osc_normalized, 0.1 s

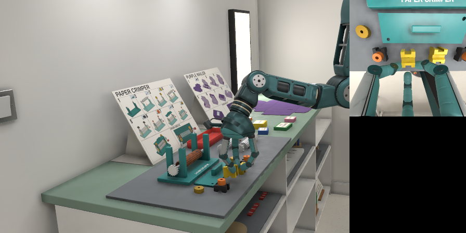R 444 64 918, 0 0 -100, -84 -55 0, 23, tips 0 -22 152, 22 13 152, -10 6 148. Base. Camera 560 1089 1277, 6 -98 -19, -100 -4 -7

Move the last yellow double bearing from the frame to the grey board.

[0.000, -0.002, -0.025, 0.000, 0.000, 0.000, 0.89, 0.000, 0.000, 0.000, 0.000, 0.000, 0.000, 0.000, 0.000, 0.000, 0.000, 0.000, 0.000]
